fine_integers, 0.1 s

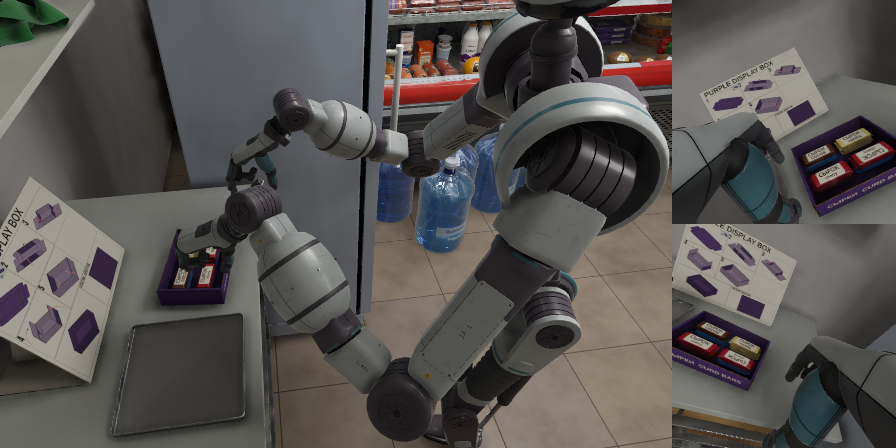R 670 -175 140, -2 10 -99, 100 8 -1, 56, tips 22 6 153, 21 110 155, 9 54 93. L 688 136 153, 11 -15 -98, -98 -19 -9, 38, tips 22 -17 153, 22 -98 155, 9 -54 93. Base. Camera 276 881 948, 12 -75 -65, -99 -15 -1
67034,-17458,13973,-20714,-22482,-925,5602,2157,589,15333,2137,11039,15474,856,5422,9332,68833,13585,15307,23737,-19767,2843,3814,2161,-1747,15311,2168,-9773,15482,884,-5430,9310,0,0,0

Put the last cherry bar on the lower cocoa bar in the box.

done
